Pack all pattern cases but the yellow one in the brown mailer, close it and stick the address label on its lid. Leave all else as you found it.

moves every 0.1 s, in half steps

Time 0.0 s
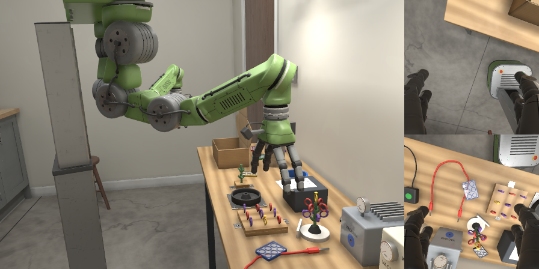C514 R545575438500600500464500593126t518426647i518574647m482574647r482426647e478536468 L467584658500600500536500407126t518574647i518426647m482426647r482574647e431545594

R498498499 L498498499
R498502499500492500500t500506500i500494500m500494500r500506500
R499506497500482500500t500512500i500489500m500489500r500511500
R497512497502468501500t500511500i500489500m500489500r500511500 L498500499
R495516496502454501500t500509499i500490499m500490499r500510499
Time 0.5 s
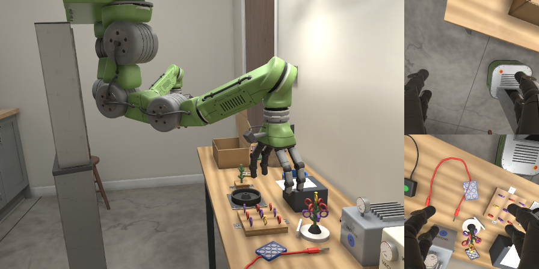C514 R545577438499600501447499585108t518438647i518562647m482562647r482438647e478536468 L467584658500600500536500407126t518574647i518426647m482426647r482574647e431545594

R495520496502442501500t500506500i500491500m500491500r500509500e501506498
R497522497504436501500t500505500i500496500m500496500r500504500e501506496
R497522497504432499500t500499500i500498500m500498500r500502500e501504498
R497524495504430499500t500506501i500482500m500482500r500518500
R495528494504430499500t500499500i500498500m500498500r500502500
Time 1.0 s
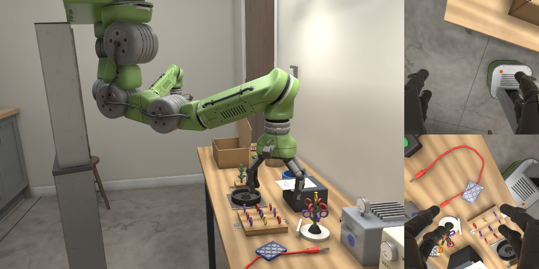C514 R544583437497600504407496538086t518445647i518548647m482548647r482452647e478536468 L467584658500600500536500407126t518574647i518426647m482426647r482574647e432545595

R495530496504430499500t500502500i500498500m500498500r500502500e499514497 Le500498500
R495534496505430497500i500507499m500507499r500493499
R496536492505430497500
R494544492505430497500i500503500m500503500r500497500
R492554491505432497500
